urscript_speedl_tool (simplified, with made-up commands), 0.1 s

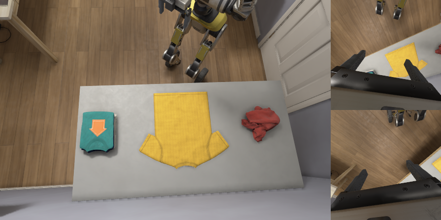R -206 743 829, 0 100 0, 81 0 -58, 110. L 59 658 578, 0 100 0, 81 0 -58, 110. Base. Camera 1902, 4 96 26, 100 -4 0

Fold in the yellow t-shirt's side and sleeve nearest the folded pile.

right: speedl(in_tool([-0.010, 0.005, -0.004, 0.00, 0.00, 0.00]), a=5)
right: rq_move(0)
left: speedl(in_tool([0.001, 0.007, 0.000, 0.00, 0.00, 0.00]), a=5)
left: rq_move(0)
set_base([0.005, 0.000, -0.04])
